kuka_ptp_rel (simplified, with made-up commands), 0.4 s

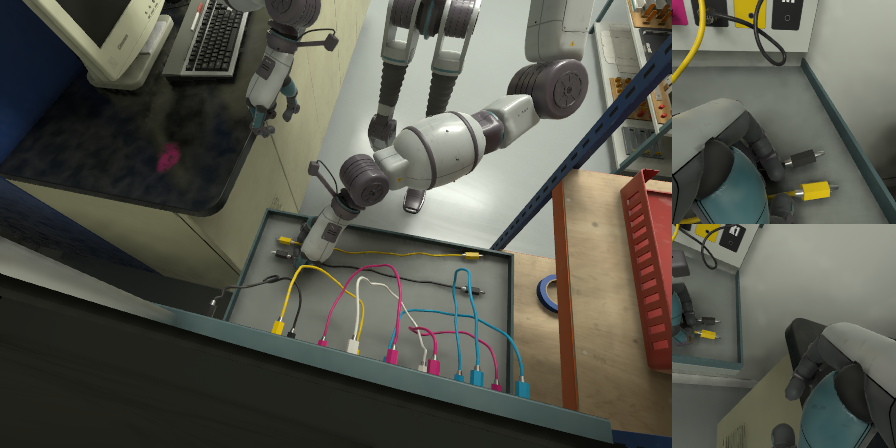R joints 83 54 -96 128 32 -88 99, 560 -196 965, -1 -4 -100, 94 -34 1, 16, tips 24 33 133, 25 84 136, 9 55 93. L joints 47 19 -53 79 27 -48 74, 768 -69 802, 2 -59 -81, -97 -21 12, 6, tips 24 -39 133, 26 -76 135, 9 -55 93. Torso joints 555. Base. Camera 1010 198 1539, -40 -25 -88, -40 91 -7

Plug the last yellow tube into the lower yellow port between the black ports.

R: PTP_REL {A1 0.08, A2 0.05, A3 0.06, A4 -0.07, A5 0.06, A6 0.09, A7 -0.10}
R: GRIP(16.4)
L: PTP_REL {A1 0.04, A2 -0.28, A3 -0.01, A4 -0.55, A5 -0.10, A6 0.31, A7 -0.15}
L: GRIP(6.0)
